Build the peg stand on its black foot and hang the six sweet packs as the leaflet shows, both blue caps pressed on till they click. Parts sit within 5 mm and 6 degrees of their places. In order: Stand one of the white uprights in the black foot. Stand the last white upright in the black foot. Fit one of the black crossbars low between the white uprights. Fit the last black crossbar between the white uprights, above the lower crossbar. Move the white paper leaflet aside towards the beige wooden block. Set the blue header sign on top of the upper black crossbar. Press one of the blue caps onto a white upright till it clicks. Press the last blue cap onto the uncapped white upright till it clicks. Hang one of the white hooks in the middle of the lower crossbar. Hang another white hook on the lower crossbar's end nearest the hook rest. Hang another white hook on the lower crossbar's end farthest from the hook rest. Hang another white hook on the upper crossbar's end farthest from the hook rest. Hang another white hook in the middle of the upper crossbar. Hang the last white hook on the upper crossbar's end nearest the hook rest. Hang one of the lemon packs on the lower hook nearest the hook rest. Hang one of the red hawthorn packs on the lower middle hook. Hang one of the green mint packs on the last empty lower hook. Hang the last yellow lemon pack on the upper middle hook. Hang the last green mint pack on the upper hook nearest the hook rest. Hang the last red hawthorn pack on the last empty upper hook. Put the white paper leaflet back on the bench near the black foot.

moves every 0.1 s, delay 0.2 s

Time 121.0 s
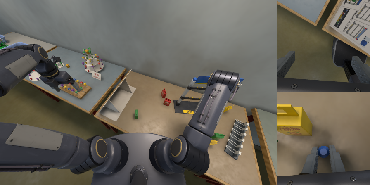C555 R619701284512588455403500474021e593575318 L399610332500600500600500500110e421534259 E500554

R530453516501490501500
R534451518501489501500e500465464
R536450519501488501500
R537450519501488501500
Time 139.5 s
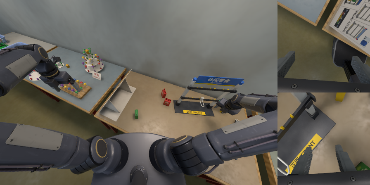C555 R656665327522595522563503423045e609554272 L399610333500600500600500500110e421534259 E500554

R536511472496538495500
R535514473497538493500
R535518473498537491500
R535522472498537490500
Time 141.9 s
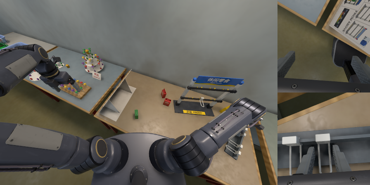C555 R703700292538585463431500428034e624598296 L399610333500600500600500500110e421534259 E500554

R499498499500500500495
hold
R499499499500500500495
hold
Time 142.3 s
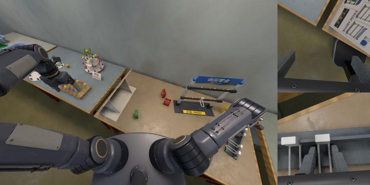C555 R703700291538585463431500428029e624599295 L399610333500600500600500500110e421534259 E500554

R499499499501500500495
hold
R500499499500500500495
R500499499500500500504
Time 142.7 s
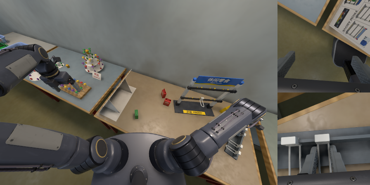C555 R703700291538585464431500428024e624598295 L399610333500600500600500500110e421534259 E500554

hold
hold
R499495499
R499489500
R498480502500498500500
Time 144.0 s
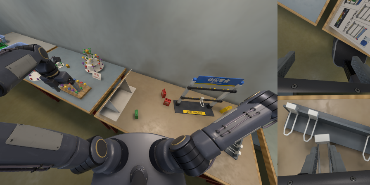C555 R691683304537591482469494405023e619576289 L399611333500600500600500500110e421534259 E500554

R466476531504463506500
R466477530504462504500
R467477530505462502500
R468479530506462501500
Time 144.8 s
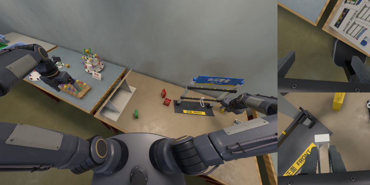C555 R664665331521594526570504429023e615559268 L399610333500600500600500500110e421534260 E500554

R488497526509465493500e520524478
R493499519508474494500e517523483
R496499512506482496500
R497499506503491498500
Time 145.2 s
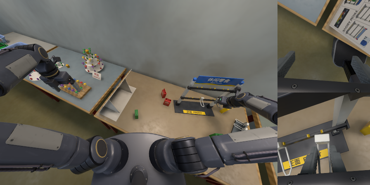C555 R658662341511590542594504467023e621565260 L399610333500600500600500500110e421535259 E500554

R499499501
hold
hold
R499501499
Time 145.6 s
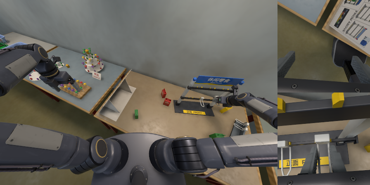C555 R657662346505587550599500490023e624569257 L399610333500600500600500500110e421534259 E500554

R499504500
R498507501
R499509501
R499509500501500499500
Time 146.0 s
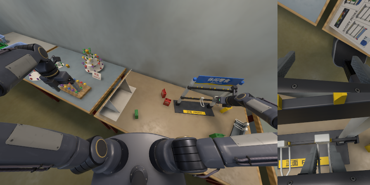C555 R657663346505587550599500489023e624570258 L399610333500600500600500500110e421534259 E500554

R500509499
R499509498
R499509499
R499508499
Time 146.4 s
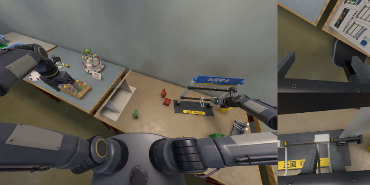C555 R656668346506586550599499489023e626572259 L399610333500600500600500500110e421534259 E500554

R500507498
hold
hold
R499499499
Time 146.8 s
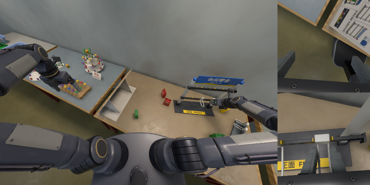C555 R656671346506586550599499490023e627574259 L399610333500600500600500500110e421534259 E500554

hold
R499499499500500500519
hold
hold
hold
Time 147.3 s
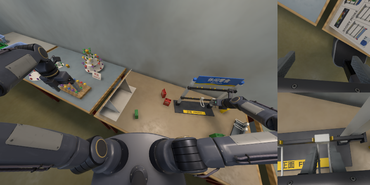C555 R656671346506586550599499489023e627574259 L399610333500600500600500500110e421534259 E500554

hold
hold
R500498499
R499493496
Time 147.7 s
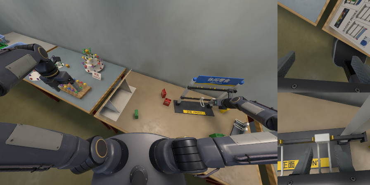C555 R656672346506586550599499489042e627574259 L399610333500600500600500500110e421534259 E500554

R499487492
R499480485499502501500
R501476478498507502503
R504482471495517504500
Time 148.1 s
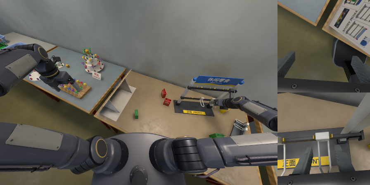C555 R656668344506586550599499489042e626572258 L399610333500600500600500500110e421534259 E500554

R508494468493526506500
R511502466492532506500
R513506464491536506500
R513509464492537505500
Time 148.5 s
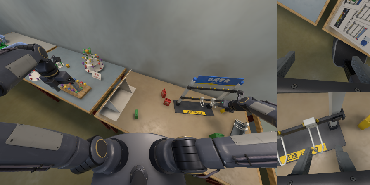C555 R659663333513590541593504463045e619562257 L399610333500600500600500500110e421534260 E500554

R514512465493538504500
R514514465494538502500e493497522
R514515466494538500500e495500524
R513517465494539498500e496503528
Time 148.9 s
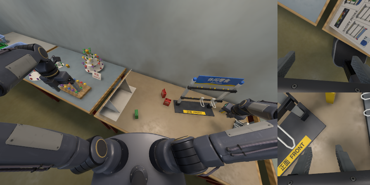C555 R664668318523595521561503420045e613556265 L399610333500600500600500500110e421534259 E500554

R513518466495538496500
R513517465496537494500
R512516463497538493500
R511515461498538491500
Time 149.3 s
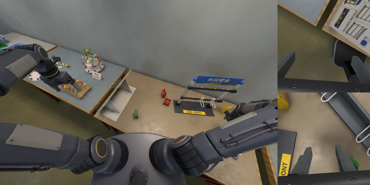C555 R670675304532595499510495401045e612558276 L399610333500600500600500500110e421534259 E500554

R511514459498537490500
R510513459498536488500
R508511461498533488500
R505508471499525491500
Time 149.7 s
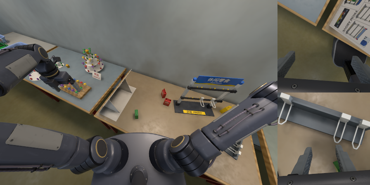C555 R674681291537591480464494407045e611563289 L399610333500600500600500500110e421534259 E500554

R503504480499516494500
R501502489500508496500
hold
R499499500500500500500
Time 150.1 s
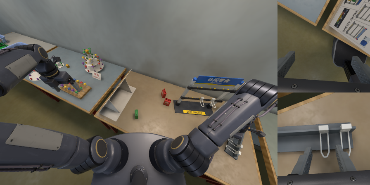C555 R677685278538585464431500428045e610571298 L399610333500600500600500500110e421534259 E500554

hold
hold
R502506497
R505513494500500500495
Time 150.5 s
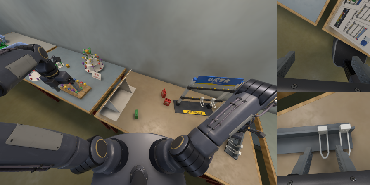C555 R677685278538585463431500428045e610571299 L399610333500600500600500500110e421534259 E500554

R508520491
R510523489500500500495
R510523489
R510522489
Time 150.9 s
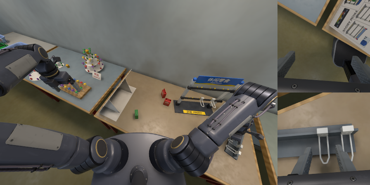C555 R680691275538585463430500428045e613576300 L399610333500600500600500500110e421534259 E500554

R507516491500500500494
R505510494
R502504498
R500501499
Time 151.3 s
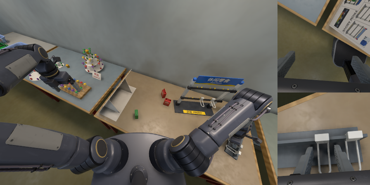C555 R683699272538585463430500428039e618584299 L399610333500600500600500500110e421534259 E500554

hold
R499499499501500500495
hold
R499499499500500500495
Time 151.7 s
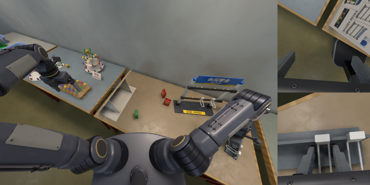C555 R684700272538585463431500428030e618585299 L399610333500600500600500500110e421534259 E500554

hold
R500499499500500500495
hold
R500499499500500499495
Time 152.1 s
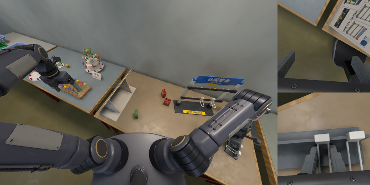C555 R684700272538585463431500428024e618585299 L399610333500600500600500500110e421534259 E500554

R500499499500500499504
hold
hold
R500495499
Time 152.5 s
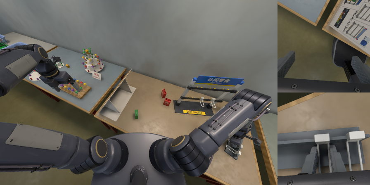C555 R684700272538585464431501428023e618585299 L399610333500600500600500500110e421534259 E500554

R500490499
R498481500500499501500e497482492
R495473504500497502500e494474489
R488465514501489504500e488462485
R479460524501481507500
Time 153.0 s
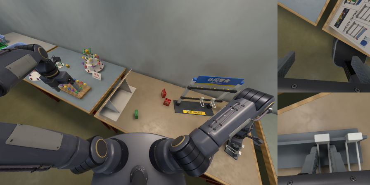C555 R684698272538585464431500428023e617582298 L399610333500600500600500500110e421534259 E500554

R472458532501475509500
R469457536501472511500
R467460538502470510500
R466465538502469510500
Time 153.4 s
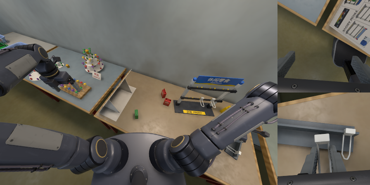C555 R678683279538588472446497416023e611564290 L399610333500600500600500500110e421534259 E500554

R466472538502468508500
R465477540503466507500
R464484540503466505500
R462489542504464504500
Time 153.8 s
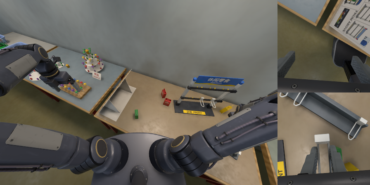C555 R664668295534593490487494401023e602549277 L399610333500600500600500500110e421534260 E500554

R461494542505464503500
R460497542505463502500
R459499543506463500500
R458500543507464498500
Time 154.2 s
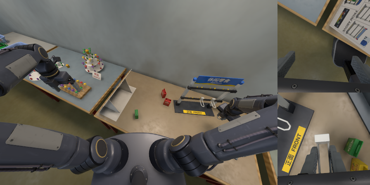C555 R647662314527595512542500409023e599544270 L399610333500600500600500500110e421534259 E500554

R457501544507464497500
R456501544508464495500
R458501542508466494500
R459502540508468494500
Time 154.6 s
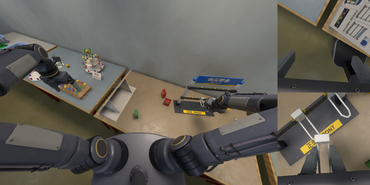C555 R630662332518593532582504443023e600545270 L399610333500600500600500500110e421534260 E500554

R469502530507476495500
R480501519505485497500
R490500508503493499500
R497499502501498500500
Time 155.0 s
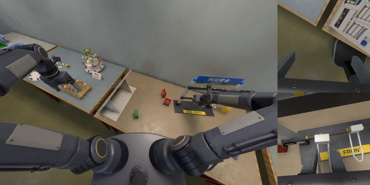C555 R616662347508588546598501480023e603548274 L399610333500600500600500500110e421534259 E500554

hold
hold
R500502499
R500504500
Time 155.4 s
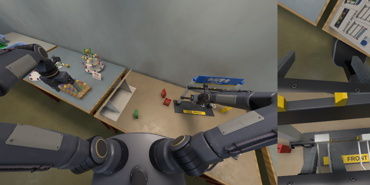C555 R612663351505586550599500490023e604549274 L399610333500600500600500500110e421534259 E500554

R500507500
R500509500
R500509500
R500509500
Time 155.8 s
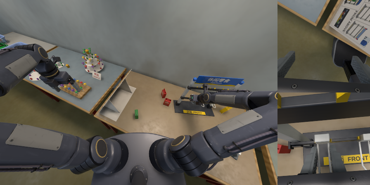C555 R612664351505586550599500489023e604550276 L399610333500600500600500500110e421534259 E500554

R500508499
R500509498
R500509498
R500507499
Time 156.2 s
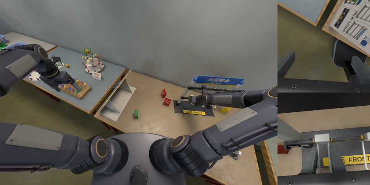C555 R612668351505586550599500489023e604552280 L399610333500600500600500500110e421534259 E500554

R500503499
hold
hold
hold
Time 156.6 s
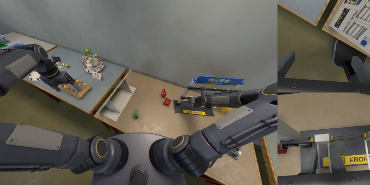C555 R612671351505586550599500489023e605553282 L399610333500600500600500500110e421534259 E500554

R500500499500500500519
hold
hold
hold
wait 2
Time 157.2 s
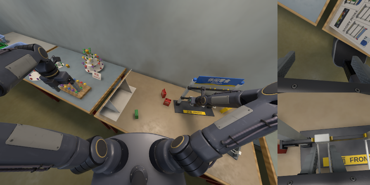C555 R612672351505587550599500489030e605553283 L399610333500600500600500500110e421534259 E500554

hold
R499495497
R499489494
R500481487500502500500
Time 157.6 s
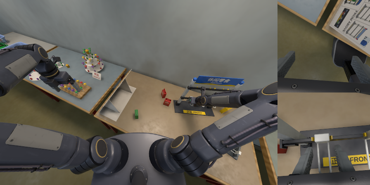C555 R612672351505587550599500489042e605553283 L399610333500600500600500500110e421534259 E500554

R503474479499504501503
R511474471497512504500
R522478462494523507500e491485465
R528485457492531509500
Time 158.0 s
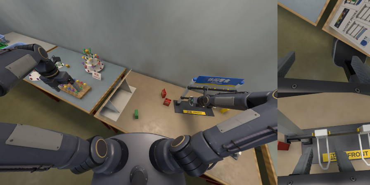C555 R612665346506587549599500487042e603549274 L399610332500600500600500500110e421534259 E500554

R531490453491535509503
R532493451492536508500
R532496450493537506500
R532500447493537505500
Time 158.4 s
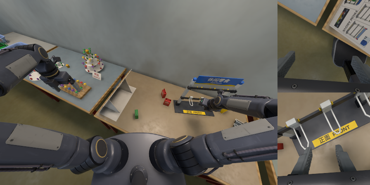C555 R623658330513592536586507449045e598543263 L399610333500600500600500500110e421534260 E500554

R531504445494538503500
R530508445495537501500
R530511446495538500500
R532516447495538499500
